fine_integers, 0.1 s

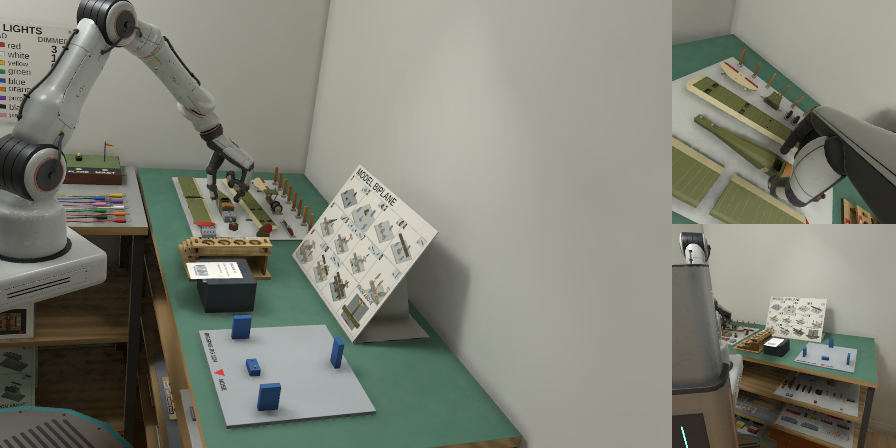R 703 97 59, -8 4 -100, 87 -49 -9, 27, tips 22 32 176, 22 100 178, 9 62 106, -14 57 93, -30 55 84. Base. Camera -599 -1291 793, 74 56 -38, 64 -75 16
70345,9719,5880,-26511,-15443,792,2689,2155,3243,17624,2181,9963,17820,887,6160,10566,-1409,5681,9345,-3039,5544,8433,0,0,0

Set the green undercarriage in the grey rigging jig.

70336,9694,4369,-26494,-15473,806,2649,2171,3239,17622,2155,9969,17819,872,6155,10507,-1413,5683,9347,-2999,5547,8443,-1,3,4
